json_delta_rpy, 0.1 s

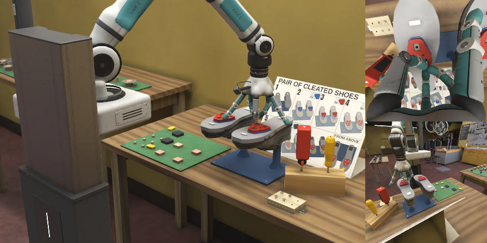R 525 -235 215, 0 0 -100, 88 47 0, 4, tips 0 -8 132, 104 -34 137, 7 8 133, -7 9 133, -103 -34 137. Base. Camera -800 -1197 809, 66 66 -35, 70 -71 -2

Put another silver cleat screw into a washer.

{"arm": {"position": {"x": 0.0, "y": -0.1, "z": -3.0}, "rotation": {"roll": -0.5, "pitch": 0.1, "yaw": 0.0}, "grip": 0.01}}
